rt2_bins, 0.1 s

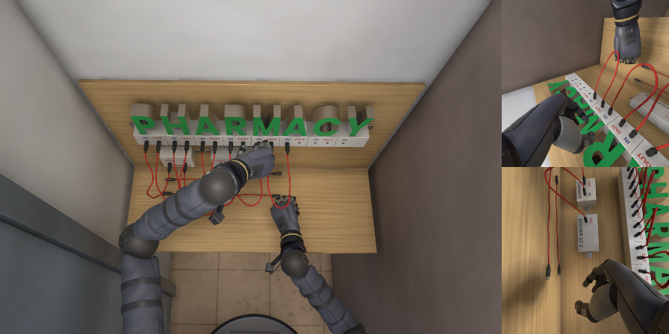R 555 -98 117, 65 -43 -63, 70 67 27, 16, tips 15 25 124, 15 69 125, 6 43 74, -10 40 66, -21 39 59. L 606 24 399, 82 16 -55, -1 96 27, 11, tips 15 -29 124, 15 -65 125, 7 -43 74, -10 -41 66, -22 -39 59. Base. Camera 190 21 1287, 39 1 -92, 2 -100 0

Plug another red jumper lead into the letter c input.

0 130 130 124 126 129 123 212 128 128 128 128 128 128 128 128 128 128 128 128 128 128 128 128 128 128 128 128 128 227 128 128 128 128 128 128 128 128 128 128 128 128 128 128 128 128 128 128
